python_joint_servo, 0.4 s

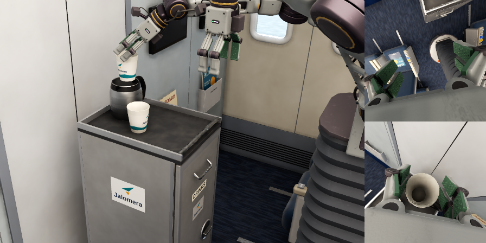R joints 103 2 -106 46 -89 45 -152, 861 72 1256, 67 29 -69, 38 -92 -1, 72. L joints -12 131 34 116 133 -87 42, 435 263 1347, 0 0 -100, 0 -100 0, 112. Torso joints 468. Camera 49 1181 1710, 41 -78 -47, -88 -48 3
right.servo_j([1.800, 0.037, -1.852, 0.804, -1.555, 0.779, -2.657])
right.gripper.move(0.072)
left.servo_j([-0.207, 2.286, 0.601, 2.021, 2.327, -1.515, 0.726])
left.gripper.move(0.112)
torso.move(0.468)

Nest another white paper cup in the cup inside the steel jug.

right.servo_j([1.771, 0.005, -1.830, 0.703, -1.531, 0.777, -2.739])
